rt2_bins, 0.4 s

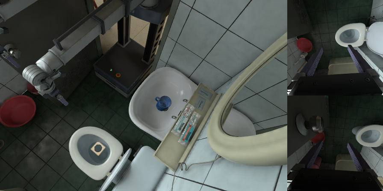R 793 -170 991, 0 0 -100, 0 100 0, 80. L 793 170 991, 0 0 -100, 0 100 0, 80. Camera 836 606 1798, -37 -13 -92, -58 81 12

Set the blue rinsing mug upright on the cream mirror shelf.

0 131 134 128 129 124 130 128 123 133 128 128 128 130 128
